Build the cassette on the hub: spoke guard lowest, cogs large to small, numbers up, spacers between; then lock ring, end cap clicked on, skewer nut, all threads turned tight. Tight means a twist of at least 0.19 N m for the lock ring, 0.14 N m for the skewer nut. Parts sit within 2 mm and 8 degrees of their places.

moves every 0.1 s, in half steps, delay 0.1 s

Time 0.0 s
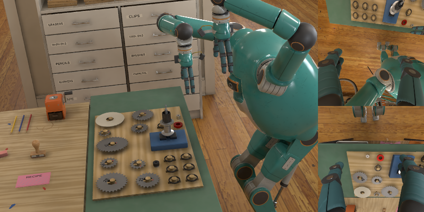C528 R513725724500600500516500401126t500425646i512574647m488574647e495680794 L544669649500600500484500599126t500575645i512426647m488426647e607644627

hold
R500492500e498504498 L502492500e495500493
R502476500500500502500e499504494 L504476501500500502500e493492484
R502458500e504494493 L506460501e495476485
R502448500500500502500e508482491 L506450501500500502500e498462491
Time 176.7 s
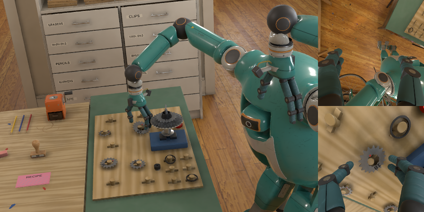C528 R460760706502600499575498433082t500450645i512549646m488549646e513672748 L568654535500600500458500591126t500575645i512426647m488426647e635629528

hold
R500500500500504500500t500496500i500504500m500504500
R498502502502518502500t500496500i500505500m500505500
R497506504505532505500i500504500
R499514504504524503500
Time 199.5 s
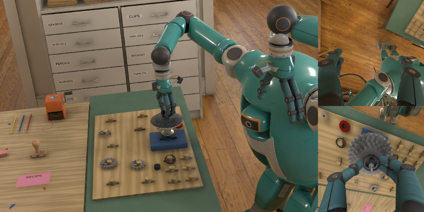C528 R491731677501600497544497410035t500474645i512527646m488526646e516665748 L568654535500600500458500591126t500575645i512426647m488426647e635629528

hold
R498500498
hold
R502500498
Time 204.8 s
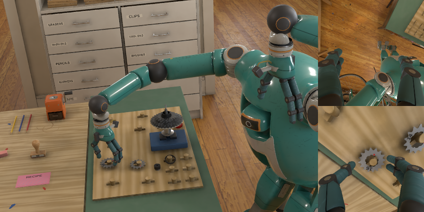C528 R431761644502600499583497444073t500454645i512544646m488544647e483697696 L568654535500600500458500591126t500575645i512426647m488426647e635629528

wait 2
R500506498
R501510496
R502514498e498498500
R500514500
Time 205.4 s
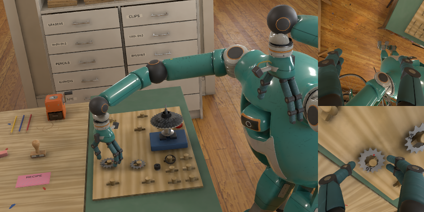C528 R431762644502600499583497444073t500454645i512544646m488544647e483697696 L568654535500600500458500591126t500575645i512426647m488426647e635629528

R500510500
R500506498
R500506500
hold
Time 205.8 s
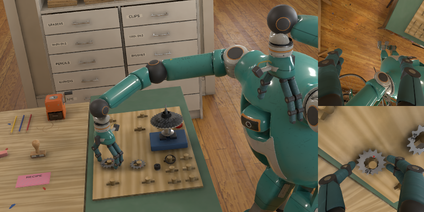C528 R431765644502600499583497444073t500454645i512544646m488544647e483697696 L568654535500600500458500591126t500575645i512426647m488426647e635630528

hold
Rt500504500i500497500m500497500
Rm500498500
Ri500497500m500497500
Rt500503500i500498500m500498500
Rt500506500i500495500m500495500
Rt500505500i500495500m500495500
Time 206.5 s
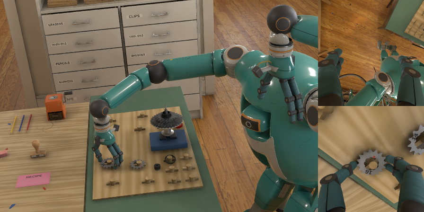C528 R431765644502600499583497444066t500458645i512541646m488542647e483697696 L568654535500600500458500591126t500575645i512426647m488426647e635630528

Rt500504500i500495500m500495500
Rt500502500i500499500m500499500
Rt500506499i500496499m500497499
Rt500509499i500495499m500495499
Rt500508499
Rt500509499i500493500m500494500
hold
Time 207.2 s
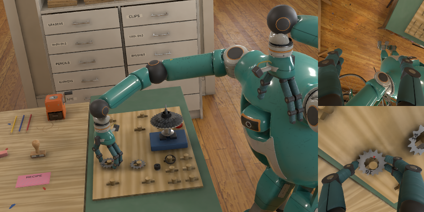C528 R431765644502600499583497444059t500462645i512539646m488538646e483697696 L568654535500600500458500591126t500575645i512426647m488426647e635630528

hold
Rt500508499
R500492500
R500476500
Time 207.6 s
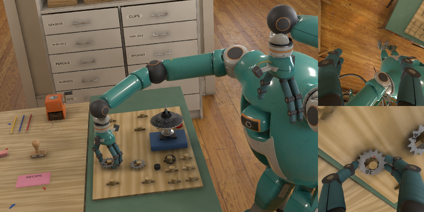C528 R431765644502600499583497444059t500462645i512538647m488538647e483697696 L568654535500600500458500591126t500575645i512426647m488426647e635630528

R505452503500494500500
R518422510500484500500
R537406520500474500500
R559406533500464500500
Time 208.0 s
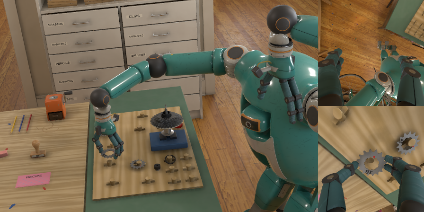C528 R434752645502600499587498451059t500462645i512538647m488538647e483692700 L568654535500600500458500591126t500575645i512426647m488426647e635630528

R577412543500458500500
R586420549500456498500e530448580
R589426551500456498500
R593430552500456498500
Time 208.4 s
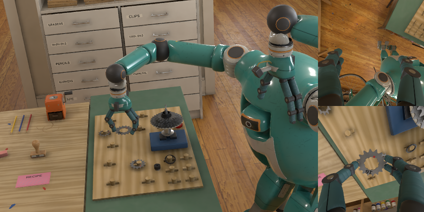C528 R451733655501600500598499480059t500462645i512538647m488538647e488682716 L568654535500600500458500591126t500575645i512426647m488426647e635629528

R597436555501456496500
R599440555501458496500
R599450555498458498500
R597466555498458498500
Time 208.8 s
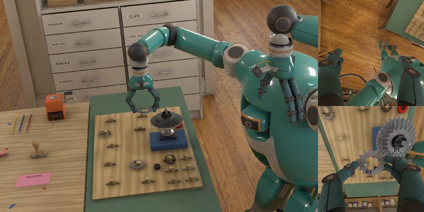C528 R473719667501600500599499513059t500462645i512538647m488538647e498672733 L568654535500600500458500591126t500575645i512426647m488426647e635629528

R586494549501464496500
R564530536501470496500
R538552522500478498500
R516560510500488498500
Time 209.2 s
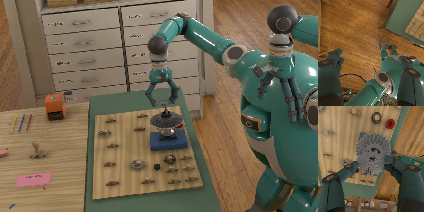C528 R490721676502600501592498538059t500462645i512538647m488538647e512665745 L568654535500600500458500591126t500575645i512426647m488426647e635629528

R504552501
R500534500
R500518500
hold
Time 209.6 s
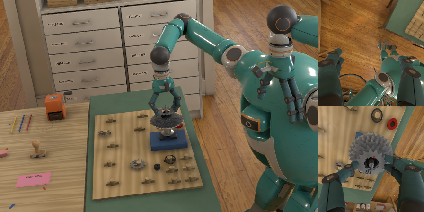C528 R491730677502600501591497541059t500462645i512538647m488538647e513667746 L568654535500600500458500591126t500575645i512426647m488426647e635629528

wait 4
R500502500
R500504500502498502500
R500504502
R498502502
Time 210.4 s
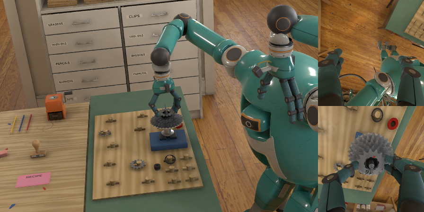C528 R491731677502600502591498542059t500462645i512538647m488538647e513667746 L568654535500600500458500591126t500575645i512426647m488426647e635629528

R496500497
R499500496
R503500496
R504500499
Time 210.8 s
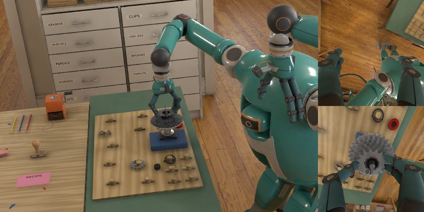C528 R490732677501600502591498542059t500463645i512539647m488539647e513667746 L568654535500600500458500591126t500575645i512426647m488426647e635629528

R502500502
R499500504
R498502502
R496502497
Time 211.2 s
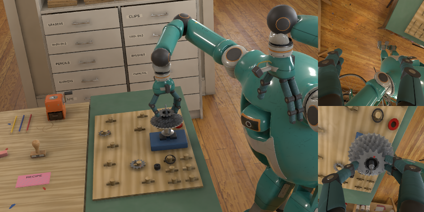C528 R491732677501600502591498542059t500462645i512538647m488538647e513667746 L568654535500600500458500591126t500575645i512426647m488426647e635629528

R499500496
R503500496
R502500500
R502502502
